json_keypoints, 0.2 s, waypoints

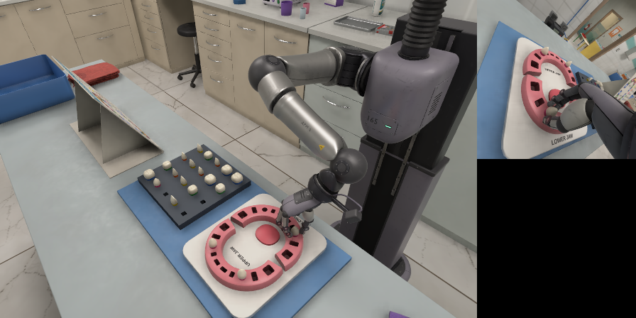R 474 26 58, 1 4 -100, 74 -67 -2, 16, tips 12 23 105, 21 51 106, 5 53 105, -8 36 47. Base. Camera 837 300 645, -47 -61 -64, -76 64 -5
{"arm": {"points": [472.2, 21.5, 178.2, 460.4, 38.2, 58.6, 487.2, 14.3, 58.0], "thumb": [11.7, 23.5, 104.8], "index": [20.6, 51.1, 106.2], "middle": [5.2, 52.9, 105.1], "ring": [-8.4, 35.7, 47.2]}, "base": [0.0, 0.0, 0.000]}

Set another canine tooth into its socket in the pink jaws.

{"arm": {"points": [476.3, 10.7, 197.5, 459.1, 31.7, 78.0, 496.4, -0.6, 77.2], "thumb": [12.7, 17.4, 104.8], "index": [20.1, 61.1, 105.2], "middle": [5.2, 59.9, 105.1], "ring": [-8.4, 34.7, 50.2]}, "base": [-0.2, -0.1, 0.000]}
